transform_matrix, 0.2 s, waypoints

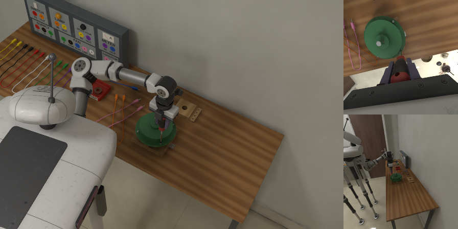R 538 -262 214, 0 0 -100, -22 -98 0, 33. Base. Camera -461 -525 1569, 61 14 -78, 32 -94 8
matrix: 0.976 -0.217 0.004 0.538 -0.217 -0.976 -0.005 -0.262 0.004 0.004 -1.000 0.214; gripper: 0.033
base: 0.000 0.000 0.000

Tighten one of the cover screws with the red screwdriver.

matrix: 0.999 -0.032 0.006 0.538 -0.032 -0.999 -0.003 -0.262 0.006 0.003 -1.000 0.214; gripper: 0.001
